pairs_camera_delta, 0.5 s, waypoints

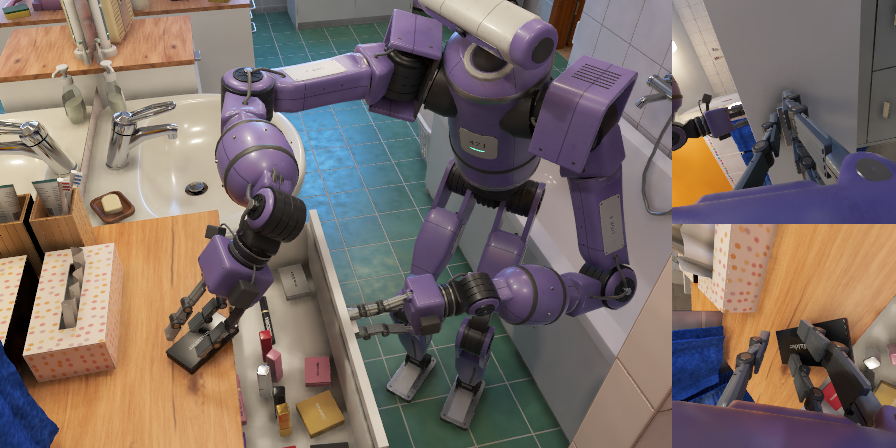R -233 170 920, -59 74 32, 70 28 65, 43. L 35 178 1092, -98 17 -13, 4 75 66, 10. Camera 948, 0 -75 -66

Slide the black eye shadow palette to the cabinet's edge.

R: position x=+31 y=+13 z=-14 rotation rx=-0.1 ry=+14.2 rz=+12.3 grip=-1 | L: position x=+0 y=+2 z=+0 rotation rx=-0.1 ry=+0.8 rz=-1.2 grip=-10
